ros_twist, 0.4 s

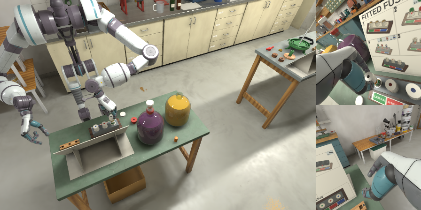R 543 -345 164, 46 47 -75, 72 -70 0, 24, tips 21 27 153, 22 89 155, 8 54 93. L 540 87 143, 0 2 -100, -79 -62 -1, 15, tips 22 -33 153, 23 -81 155, 9 -55 79. Base. Camera 1442 -16 1185, -60 31 -74, 45 89 1

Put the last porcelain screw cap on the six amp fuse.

right_twist: {linear: {x: 0.000, y: 0.000, z: 0.000}, angular: {x: 0.00, y: 0.00, z: 0.00}}
right_gripper: {position: 0.024}
right_thumb: {thumb_x: 0.000, thumb_y: 0.000, thumb_z: 0.000}
right_index: {index_x: 0.000, index_y: 0.000, index_z: 0.000}
right_middle: {middle_x: 0.000, middle_y: 0.000, middle_z: 0.000}
left_twist: {linear: {x: -0.002, y: 0.000, z: 0.001}, angular: {x: 0.00, y: 0.02, z: -0.13}}
left_gripper: {position: 0.000}
left_thumb: {thumb_x: 0.000, thumb_y: 0.000, thumb_z: 0.000}
left_index: {index_x: 0.000, index_y: 0.000, index_z: 0.000}
left_middle: {middle_x: 0.000, middle_y: 0.000, middle_z: 0.000}
cmd_vel: {linear: {x: 0.000, y: 0.000}, angular: {z: 0.000}}
